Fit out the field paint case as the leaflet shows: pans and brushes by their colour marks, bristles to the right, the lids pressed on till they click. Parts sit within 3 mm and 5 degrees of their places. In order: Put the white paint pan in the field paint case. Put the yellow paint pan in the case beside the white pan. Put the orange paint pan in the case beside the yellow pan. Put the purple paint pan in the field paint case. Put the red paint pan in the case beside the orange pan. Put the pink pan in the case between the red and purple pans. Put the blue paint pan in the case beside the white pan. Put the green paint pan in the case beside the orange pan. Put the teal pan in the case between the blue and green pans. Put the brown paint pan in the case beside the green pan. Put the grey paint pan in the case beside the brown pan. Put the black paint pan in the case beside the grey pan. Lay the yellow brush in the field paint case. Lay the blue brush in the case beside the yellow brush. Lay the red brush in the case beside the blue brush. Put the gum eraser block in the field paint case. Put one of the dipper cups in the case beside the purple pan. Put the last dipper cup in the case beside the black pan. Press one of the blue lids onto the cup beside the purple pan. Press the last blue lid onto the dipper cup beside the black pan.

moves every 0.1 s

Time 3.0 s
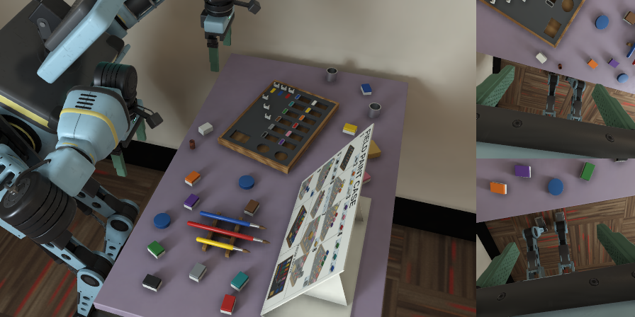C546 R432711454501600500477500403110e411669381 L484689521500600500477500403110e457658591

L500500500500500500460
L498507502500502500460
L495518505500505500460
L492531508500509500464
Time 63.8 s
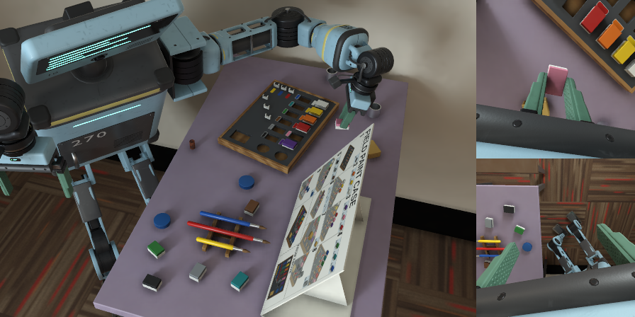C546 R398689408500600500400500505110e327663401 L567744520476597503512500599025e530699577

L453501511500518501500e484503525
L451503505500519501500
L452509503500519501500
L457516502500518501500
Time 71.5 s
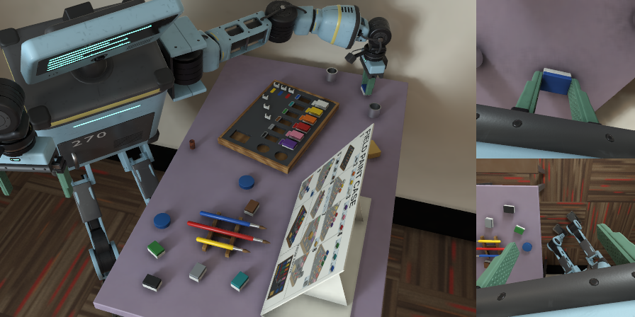C546 R398689408500600500400500505110e327663401 L602765585501600500491500600037e525700584

hold
hold
L500488500
L500474499
L499463496501496500500e496497504
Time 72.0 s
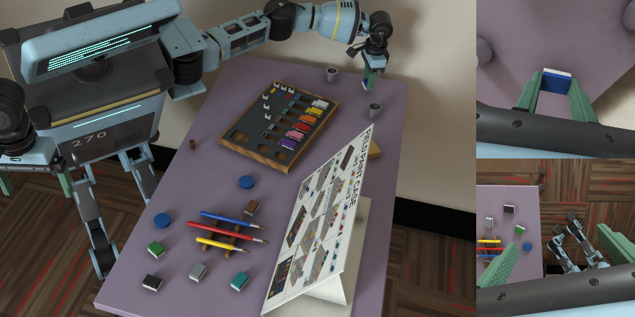C546 R398689408500600499400500505110e327663401 L602757584501600500490500600037e524698584

L497459490501492500500
L495467476500489500500
L492479463500488501500
L490490455500489501500
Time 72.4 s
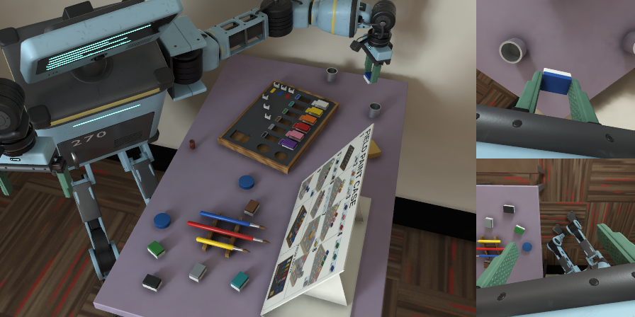C546 R398689408500600500400500505110e327663401 L599745572501600501474500597037e523697586

L489497453500489500500
L488500451500489500500
L489501451500489501500e505505493
L490501452500489501500
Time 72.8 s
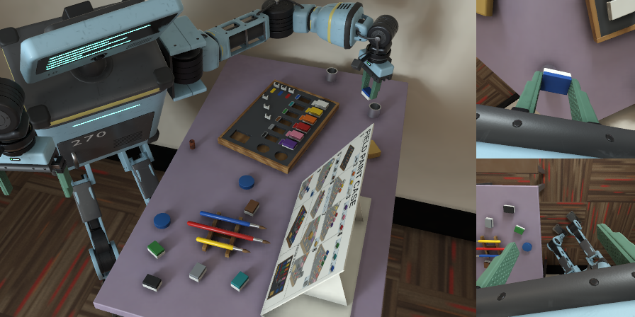C546 R398688408500600499400500505110e327663401 L594745551500600501458499591037e524697585

L490500454500489500500
L491500463500492500500
L494500472499495500500
L497500485
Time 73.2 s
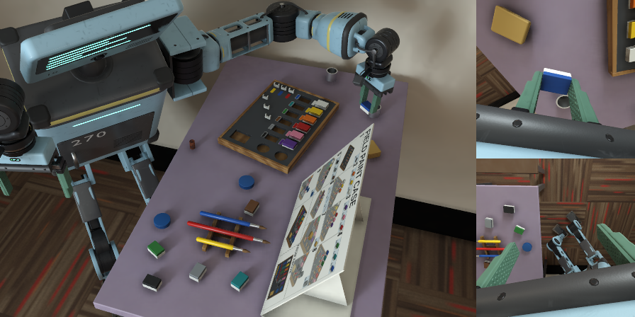C546 R398689408500600500400500505110e327663401 L591745536500600501449500586037e527698580

hold
hold
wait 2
L500500500
B499497504
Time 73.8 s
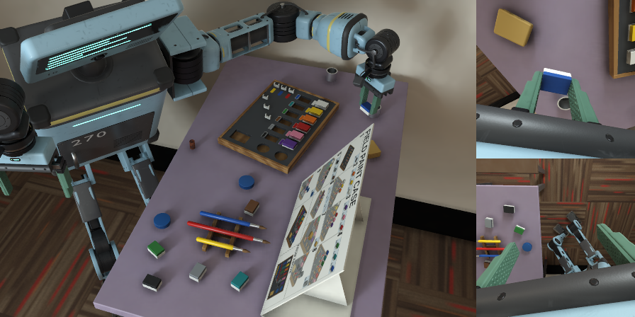C546 R398689408500600500400500505110e327663401 L591745536500600500449500586037e527698580

B498490510
B498483516
B497477522
B496473527
